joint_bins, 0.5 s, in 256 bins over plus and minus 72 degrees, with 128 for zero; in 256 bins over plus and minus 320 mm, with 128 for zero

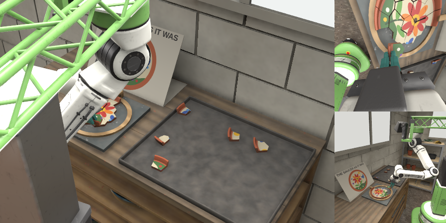R joints -144 48 109 120 -54 -82 -60, 524 247 947, 30 -6 -95, 94 -18 30, 8. Torso joints 593. Base. Camera -504 -438 1970, 72 27 -63, 36 -93 1

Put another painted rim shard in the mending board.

122 125 130 122 134 133 121 0 128 128 128 128
